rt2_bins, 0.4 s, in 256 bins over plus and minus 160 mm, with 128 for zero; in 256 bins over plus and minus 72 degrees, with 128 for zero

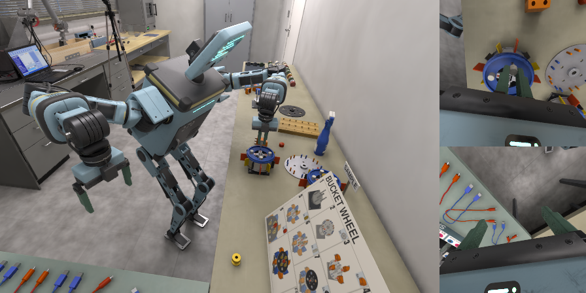R 274 -578 239, 0 0 -100, 0 100 0, 110. L 451 85 127, 1 1 -100, 90 44 1, 14. Base. Camera 753 -788 708, -43 70 -57, 84 54 3

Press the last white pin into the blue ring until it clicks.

0 128 128 128 128 128 128 0 128 126 127 128 128 128 255 128 128 128
